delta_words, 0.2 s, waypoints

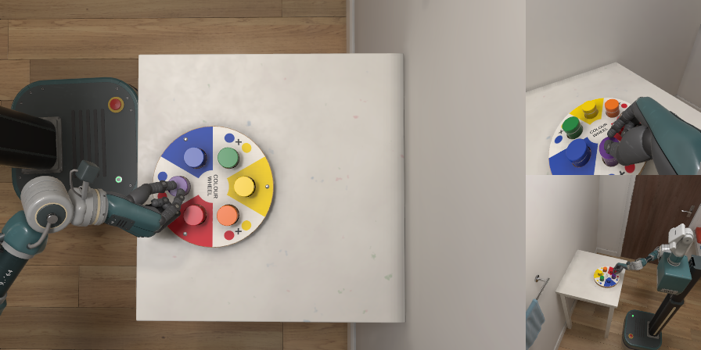R -184 976 5, 48 74 46, 69 0 -72, 0, tips 14 37 124, 16 56 125, 6 44 74, -10 40 66, -22 39 60. Camera 1052, -3 100 3, 100 3 0

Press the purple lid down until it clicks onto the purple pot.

R left 1 down 21 away 2 tipaway 0t502500500i499500500m500500499r500500500l500500500
